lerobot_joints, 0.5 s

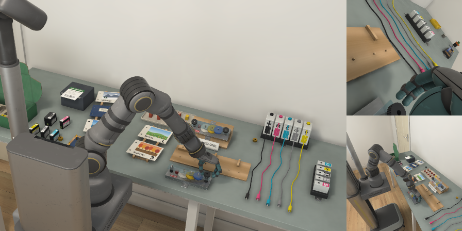R joints 64 27 24 120 89 -28 -69, 354 -333 56, 0 0 -100, 26 -97 0, 29, tips 13 18 104, 20 60 106, 5 60 105. Torso joints 534. Base. Camera -894 -551 1166, 79 24 -56, 33 -94 7
{"j1.pos": 64.4, "j2.pos": 26.8, "j3.pos": 23.9, "j4.pos": 120.4, "j5.pos": 89.4, "j6.pos": -27.6, "j7.pos": -68.9, "grip.pos": 37, "thumb_x.pos": 12.7, "thumb_y.pos": 18.2, "thumb_z.pos": 104.4, "index_x.pos": 19.6, "index_y.pos": 60.2, "index_z.pos": 105.5, "middle_x.pos": 5.3, "middle_y.pos": 60.3, "middle_z.pos": 105.2, "t1.pos": 534.4, "forward.pos": 0.0, "left.pos": 0.0, "turn_left.pos": 0.0}

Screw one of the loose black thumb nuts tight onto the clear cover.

{"j1.pos": 86.6, "j2.pos": 33.7, "j3.pos": 30.3, "j4.pos": 111.7, "j5.pos": 39.9, "j6.pos": 20.9, "j7.pos": -90.3, "grip.pos": 37, "thumb_x.pos": 12.5, "thumb_y.pos": 17.8, "thumb_z.pos": 104.4, "index_x.pos": 19.6, "index_y.pos": 60.0, "index_z.pos": 105.5, "middle_x.pos": 5.3, "middle_y.pos": 60.8, "middle_z.pos": 105.3, "t1.pos": 534.2, "forward.pos": -0.1, "left.pos": 0.2, "turn_left.pos": 0.0}
